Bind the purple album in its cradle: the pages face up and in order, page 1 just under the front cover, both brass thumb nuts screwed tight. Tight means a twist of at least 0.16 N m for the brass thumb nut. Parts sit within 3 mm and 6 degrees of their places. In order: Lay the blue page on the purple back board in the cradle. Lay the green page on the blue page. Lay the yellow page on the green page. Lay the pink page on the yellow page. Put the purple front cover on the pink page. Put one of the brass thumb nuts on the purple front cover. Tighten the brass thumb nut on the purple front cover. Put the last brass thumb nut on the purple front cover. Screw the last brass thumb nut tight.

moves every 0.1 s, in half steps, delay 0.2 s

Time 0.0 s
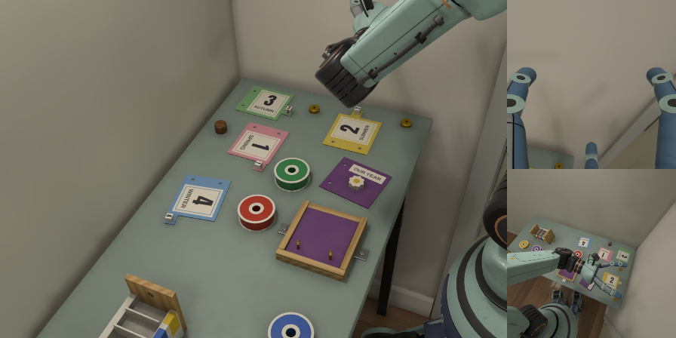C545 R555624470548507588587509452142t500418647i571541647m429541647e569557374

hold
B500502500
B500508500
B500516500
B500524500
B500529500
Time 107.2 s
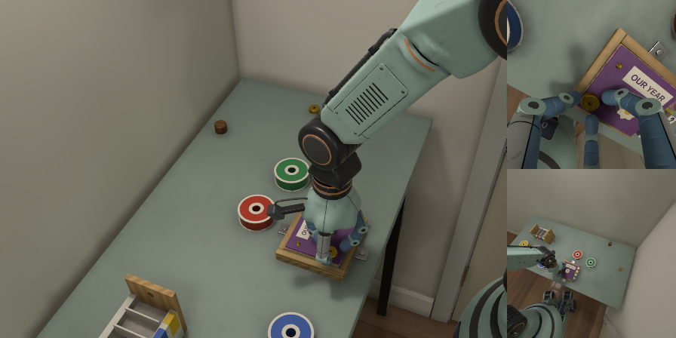C545 R518691391501600499536501593031t500477647i521512646m480512646e558559357

R499500498500504500500t500505500i496498500m504498500
R497500499500510500500
R498500501500514500500t500505500i496498500m504498500
R500500500500516500500t500505500i496498500m504497500
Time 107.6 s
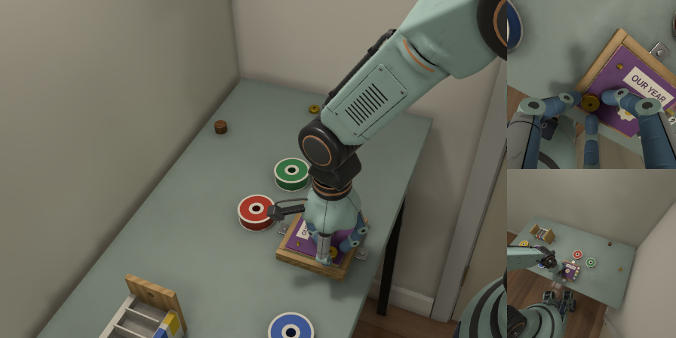C545 R518691391501600499538501592027t500479647i519511647m481511646e558559357

R502502499500524500500t500505500i496498500m504497500
R500506500500532500500t500501499i499499499m501499499
R500506500502530499500t500507496i490495495m509494495
R500506500502526499500t500514492i481491489m516489489
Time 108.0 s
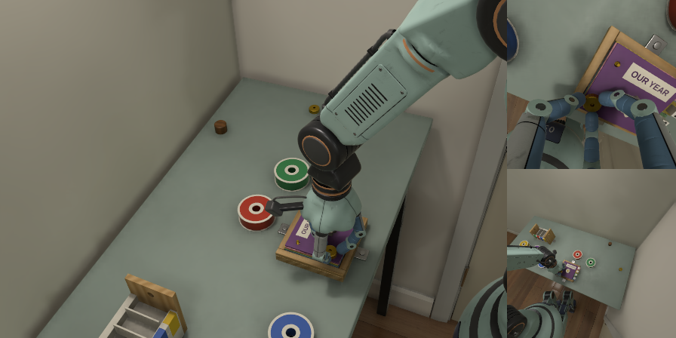C545 R518691391501600499552501585021t500483647i517509647m484510647e558560357

R500504500500524500500t500518490i476489486m521486486
R500504500500524500500m519485487
R500504500500524500500t500517491i476491486
R500504500500524500500i475492486m516484488
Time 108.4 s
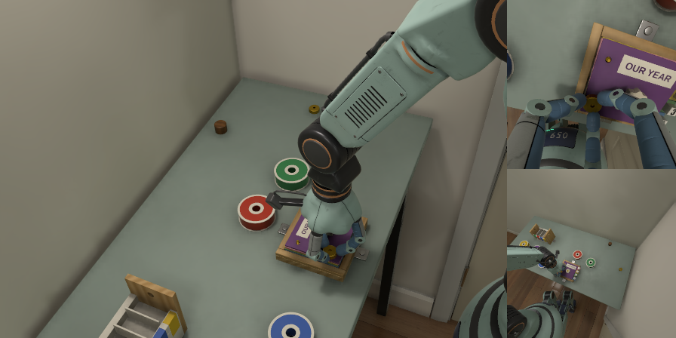C545 R518691391501600499568500574018t500484646i517507646m487511645e557560357

R499504503500520500500i475493487m516482489
R501504502500512500500i474494487m515481489
R500504500500508500500
R500504500500510500500i475496487m515480488
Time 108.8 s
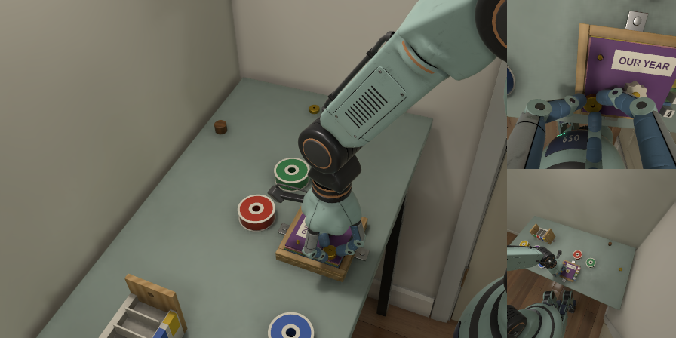C545 R517691391501600499578500563018t500484646i517505645m488512645e557560357

R502506499499510498500
R502506499499508498500i475497487m515478487
hold
Ri475499488m514477487
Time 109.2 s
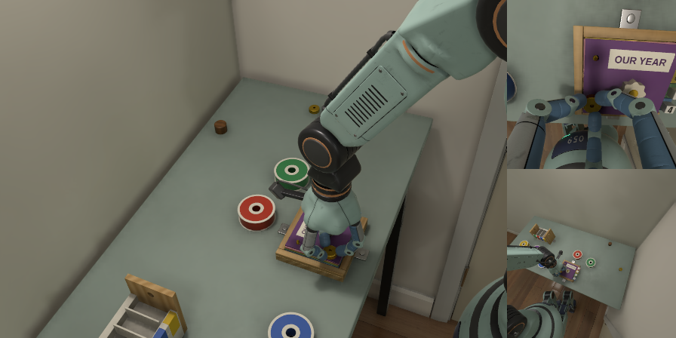C545 R517691391501600499581500558017t500484645i516505645m487513645e557560357

R502506499500502500500t501514493i477501490m512478489
Rt501510496i482505494m507481493
Rt500505498i493499497m507493496
R501512497500512500500t500502500i497498499m506498498
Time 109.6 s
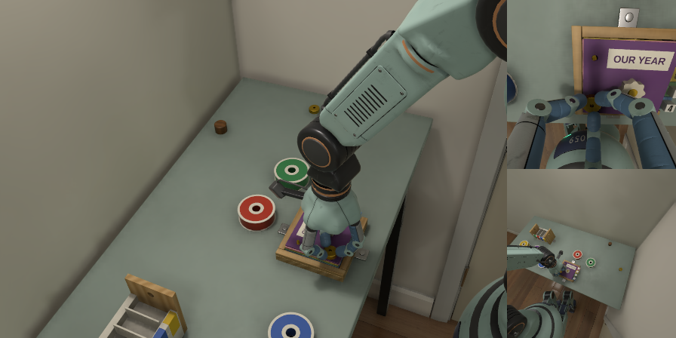C545 R517691391501600500582500557011t500488644i512506644m486508645e558559357

R501512497499522498500t500503499i496497498m507497497
R500512500499526498500i494496498m507496497
R500512500500526500500t500504498i492496496m508495496
R500512500500528500500
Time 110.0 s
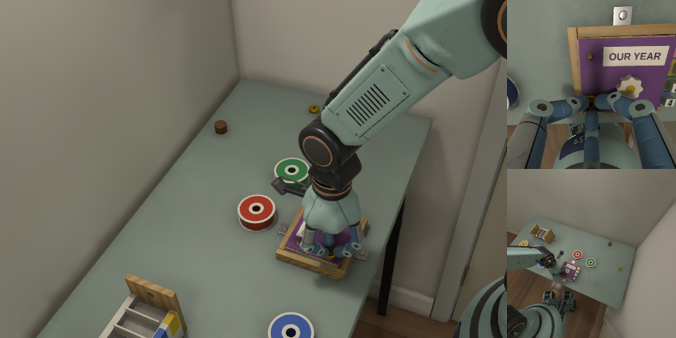C545 R518690391501600499588499548011t500488644i513506644m488508644e558559357

R500512500499526498500t500506497i489496495m509493495
R500512500499516498500t500507497i488496494m510492494
Rt500508497i486495494m510491494
Rt500509496i485495493m511490493
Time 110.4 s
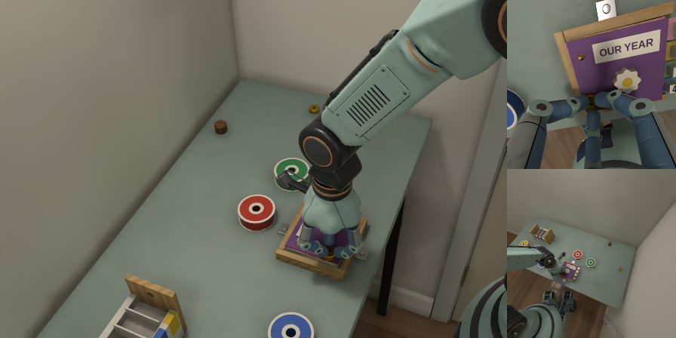C545 R518690391501600500595499531012t500488644i514505644m489510644e558559356

Ri484494492m512489492
hold
R500508500t500504498i489497495m507492495
R500504500t500494501i499503500m497498500
R500500500t500487502i507508502m489503502
R498496501t500486503i509509503m487503502
R498494501t500488503i509508503
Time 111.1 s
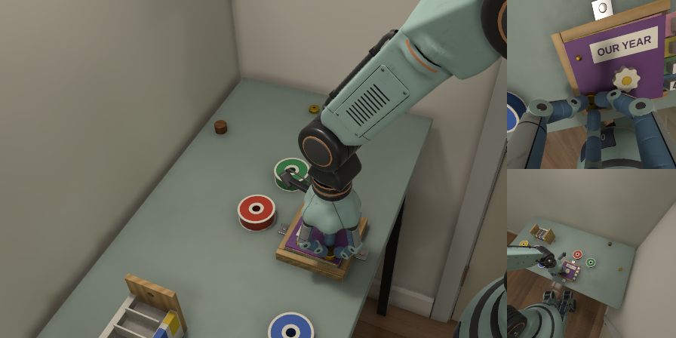C545 R518690391501600499595499530013t500486644i514505644m489509644e558559356

R500488504t500496501i504503501m496502501
R502470517500492500500t500499500i501500500
R503454535500480500500t500501500
R502456563500460500500t500501500
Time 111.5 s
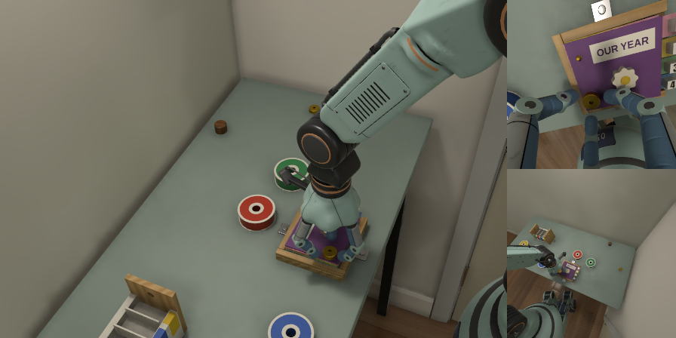C545 R517689391501600499595499530037t500473647i523514647m478513646e559559356

R500468587500442500500
R500484596500434500500
R501494598500432500500
R501500598500432500500
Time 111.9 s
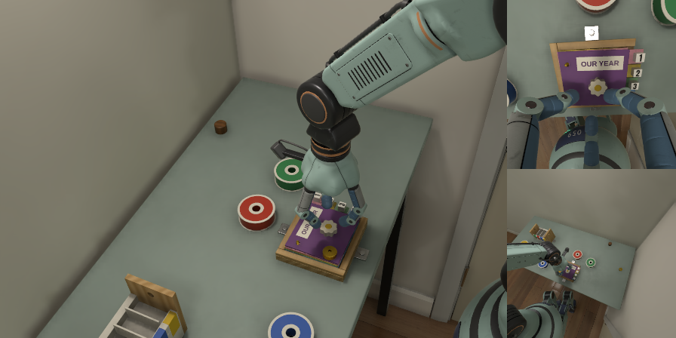C545 R518680407501600499580500560036t500474647i523513647m478513647e559559359

R501502598503432501500
R500500596503432501500
R502500595503432501500
R503502597503432501500
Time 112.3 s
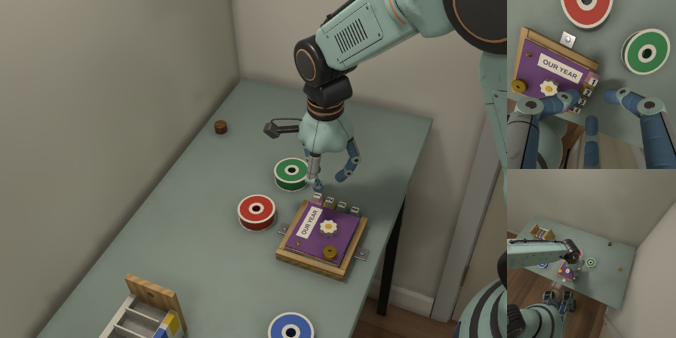C545 R518679428501600499540501592036t500474647i523513647m478513647e553564371

R501500598502432499500
R500500596502432499500
R502500595500434500500
R502500595501434502500
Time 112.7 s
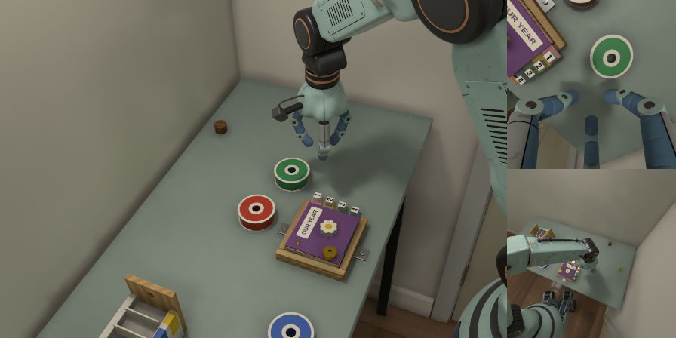C545 R519679449501600499489501599036t500474647i523513647m478513647e549570385

R500502596503432501500
R499502594503432501500
R501502593500434500500
R503504597500432500500
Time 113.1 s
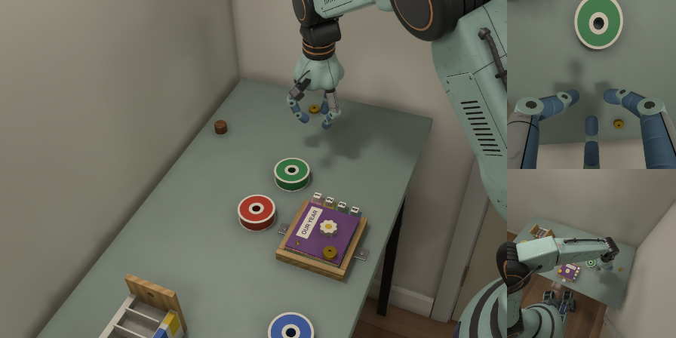C545 R520679470501600499442501582036t500474647i523513647m478513647e547579400

R501510593503434501500
R500520582503442501500
R500530566503452501500
R501538543503470501500
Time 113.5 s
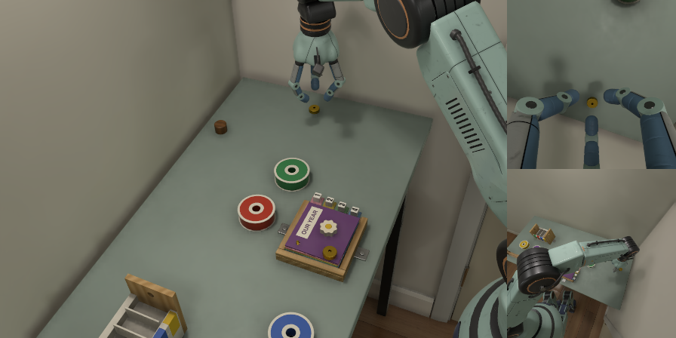C545 R520681491501600499410501544036t500474647i523513647m478513647e546593415

R500538521501486502500
R499522507
hold
R499500498502500499500
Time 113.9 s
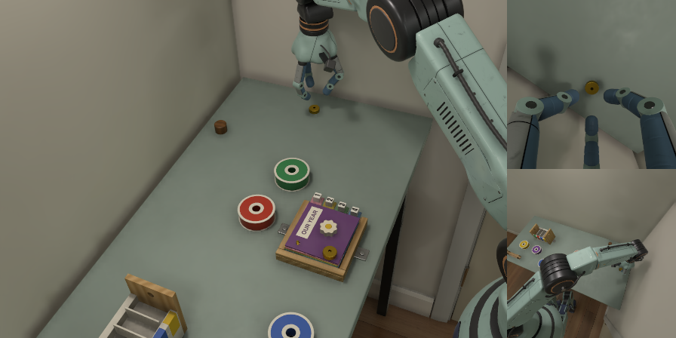C545 R520688499501600499403501526036t500474647i523513647m478513647e546600420

hold
hold
R500512500
R499526498
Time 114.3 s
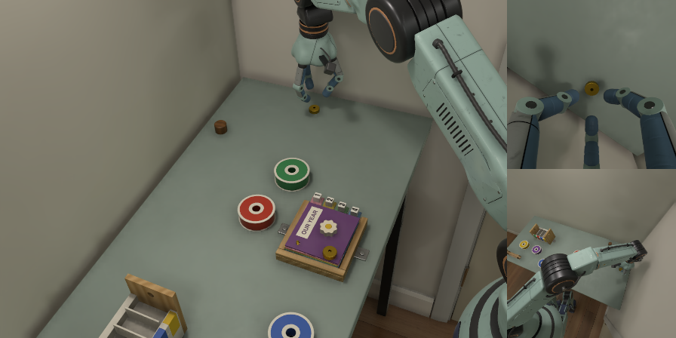C545 R520689499501600500403501525036t500474647i523513647m478513647e546600420

R501536497
R501536497
R500530500
R500526500
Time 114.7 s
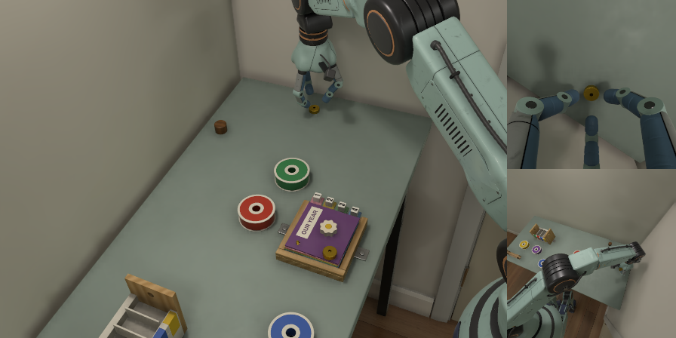C545 R520695499501600500403501525036t500474647i523513647m478513647e545602421

R500518500
R500512500
hold
hold
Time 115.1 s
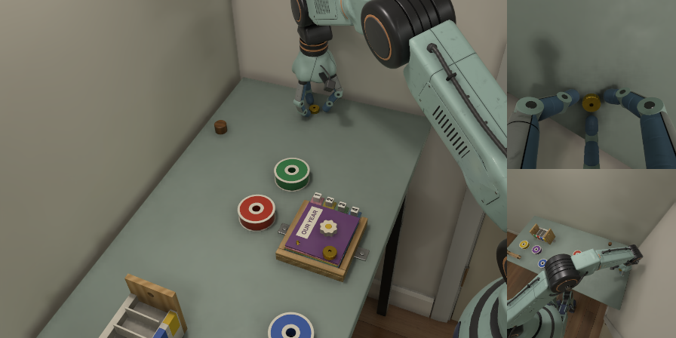C545 R520699498501600500403501525036t500474647i523513647m478513647e545604422

Rt500506500i495498500m504497500
hold
Rt500506500m505497500
Rt500506500i496497500m505497500
